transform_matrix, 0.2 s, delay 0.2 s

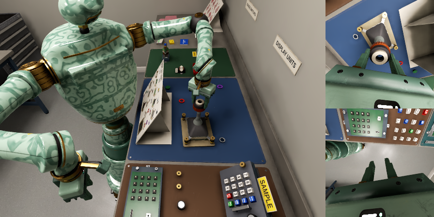R 518 -299 311, 0 0 -100, 88 -47 0, 30. L 453 276 222, 0 0 -100, -98 -18 0, 53. Base. Camera 837 -256 848, -55 44 -71, 66 75 -5
right matrix: 0.472 0.881 0.000 0.518 0.881 -0.472 -0.002 -0.299 -0.002 0.001 -1.000 0.311; gripper: 0.030
left matrix: 0.176 -0.984 -0.002 0.453 -0.984 -0.176 0.005 0.276 -0.005 0.001 -1.000 0.222; gripper: 0.053
base: 0.000 0.000 0.000

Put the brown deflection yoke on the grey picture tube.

right matrix: 0.472 0.881 0.000 0.517 0.881 -0.472 -0.001 -0.299 -0.001 0.000 -1.000 0.312
left matrix: 0.186 -0.982 0.001 0.454 -0.982 -0.186 0.003 0.276 -0.002 -0.002 -1.000 0.214; gripper: 0.044
